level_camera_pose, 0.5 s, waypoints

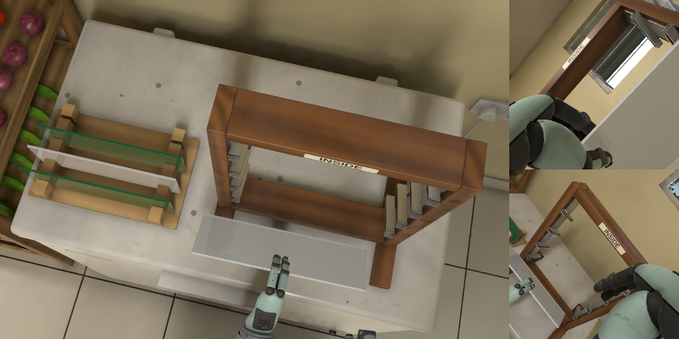R 125 673 -45, 0 100 0, 8 0 100, 81, tips 13 -10 103, 18 89 104, 3 90 105. L 65 980 131, 19 33 93, -6 95 -32, 0, tips 13 -35 103, 20 -45 105, 5 -45 105. Base. Camera 2026, 2 96 29, 100 -2 0
R531668239500600500508500600081t500500500i500500500m500500500 L516745283519533593494595468000t500500500i500500500m500500500 B500500500

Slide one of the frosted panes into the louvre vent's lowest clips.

L528749285520524595495597477000t506466477i495520488m498521485
